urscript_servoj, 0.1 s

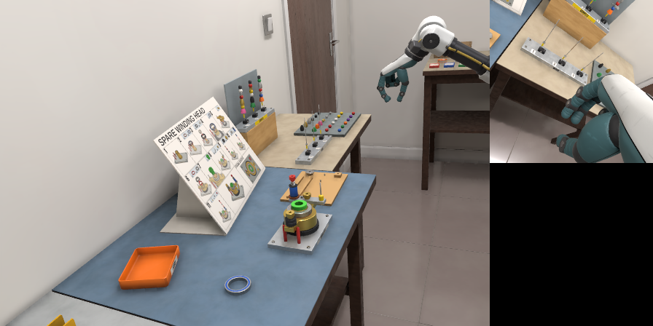R joints 16 30 110 24 -87 15, 497 -374 202, 0 0 -100, 99 -11 0, 21, tips 15 29 124, 23 65 125, 6 65 125, -10 40 66, -21 39 59. Torso joints 440. Base. Camera 245 992 567, 48 -79 -37, -87 -47 -13
servoj([0.2852, 0.5272, 1.9122, 0.4194, -1.5231, 0.2612])
rq_move(199)
set_thumb([0.015, 0.029, 0.124])
set_index([0.023, 0.065, 0.125])
set_middle([0.006, 0.065, 0.125])
set_ring([-0.010, 0.040, 0.066])
set_little([-0.021, 0.039, 0.059])
set_torso([0.440])
set_base([0.000, 0.000, 0.0000])

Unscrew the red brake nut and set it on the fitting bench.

servoj([0.2856, 0.5262, 1.9117, 0.4177, -1.5239, 0.2604])
rq_move(200)
set_ring([-0.010, 0.041, 0.066])
set_base([0.020, 0.053, 0.0260])
